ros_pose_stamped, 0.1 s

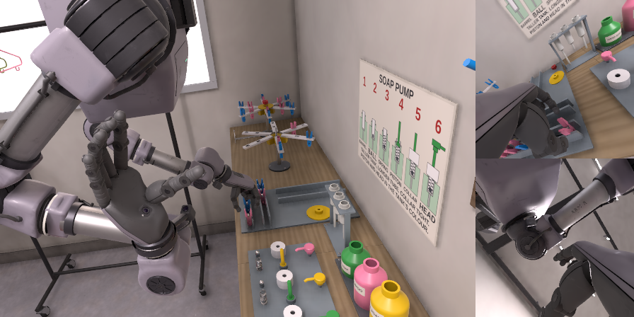R 70 -301 586, 60 -28 75, -75 12 65, 96, tips 15 -12 123, 26 105 124, 5 106 125, -16 106 122, -40 102 103. L 163 281 88, 0 1 -100, -98 -22 0, 27, tips 15 -17 124, 23 -75 126, 5 -43 74, -11 -40 66, -27 -38 59. Base. Camera 177 -692 747, -2 90 -44, 99 -5 -14
right_pose: {position: {x: 0.0701, y: -0.3014, z: 0.5858}, orientation: {x: 0.319, y: 0.158, z: 0.580, w: 0.732}}
right_gripper: {position: 0.0960}
right_thumb: {thumb_x: 0.0150, thumb_y: -0.0121, thumb_z: 0.1231}
right_index: {index_x: 0.0259, index_y: 0.1055, index_z: 0.1244}
right_middle: {middle_x: 0.0050, middle_y: 0.1064, middle_z: 0.1253}
right_ring: {ring_x: -0.0161, ring_y: 0.1062, ring_z: 0.1217}
right_little: {little_x: -0.0397, little_y: 0.1020, little_z: 0.1032}
left_pose: {position: {x: 0.1625, y: 0.2811, z: 0.0885}, orientation: {x: -0.781, y: 0.624, z: 0.001, w: 0.003}}
left_gripper: {position: 0.0267}
left_thumb: {thumb_x: 0.0154, thumb_y: -0.0173, thumb_z: 0.1242}
left_index: {index_x: 0.0230, index_y: -0.0747, index_z: 0.1257}
left_middle: {middle_x: 0.0050, middle_y: -0.0433, middle_z: 0.0742}
left_ring: {ring_x: -0.0113, ring_y: -0.0405, ring_z: 0.0657}
left_little: {little_x: -0.0271, little_y: -0.0377, little_z: 0.0592}
base: {forward: 0.0000, left: 0.0000, turn_left: 0.000}

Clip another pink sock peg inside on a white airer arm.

right_pose: {position: {x: 0.0702, y: -0.3014, z: 0.5861}, orientation: {x: 0.319, y: 0.158, z: 0.580, w: 0.733}}
right_thumb: {thumb_x: 0.0150, thumb_y: -0.0120, thumb_z: 0.1231}
right_index: {index_x: 0.0259, index_y: 0.1054, index_z: 0.1244}
right_middle: {middle_x: 0.0050, middle_y: 0.1063, middle_z: 0.1253}
right_ring: {ring_x: -0.0161, ring_y: 0.1062, ring_z: 0.1218}
left_pose: {position: {x: 0.1628, y: 0.2815, z: 0.0738}, orientation: {x: -0.779, y: 0.627, z: 0.001, w: 0.003}}
left_gripper: {position: 0.0127}
left_thumb: {thumb_x: 0.0154, thumb_y: -0.0280, thumb_z: 0.1242}
left_index: {index_x: 0.0220, index_y: -0.0640, index_z: 0.1257}
left_middle: {middle_x: 0.0050, middle_y: -0.0433, middle_z: 0.0743}
left_ring: {ring_x: -0.0116, ring_y: -0.0409, ring_z: 0.0655}
left_little: {little_x: -0.0271, little_y: -0.0376, little_z: 0.0589}
base: {forward: 0.0001, left: 0.0001, turn_left: 0.000}
